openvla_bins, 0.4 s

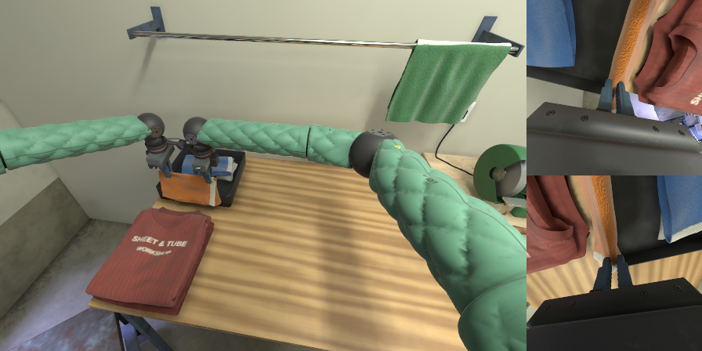R -198 11 885, 1 70 71, 14 -71 69, 11. L -358 -9 912, 1 70 72, -14 71 -69, 8. Base. Head 0 41. Camera 1532, 0 -75 -66

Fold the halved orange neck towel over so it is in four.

134 111 171 128 128 128 18 134 114 166 128 128 128 12 128 128 128 128 128
